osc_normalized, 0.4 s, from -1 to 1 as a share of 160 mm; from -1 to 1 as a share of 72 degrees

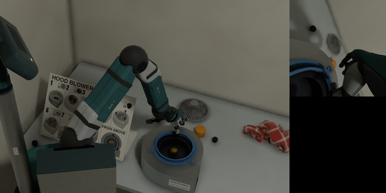R 319 -458 129, -23 -38 -89, 88 -47 -3, 32, tips 16 15 108, 16 79 108, 6 44 74. Base. Camera -961 -40 1569, 72 -13 -68, -15 -99 4

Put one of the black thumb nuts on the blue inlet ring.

[-0.124, 0.039, 0.160, 0.078, -0.089, -0.158, 0.35, 0.000, 0.000, 0.000, 0.000, 0.000, 0.000, 0.000, 0.000, 0.000, 0.000, 0.000, 0.000]
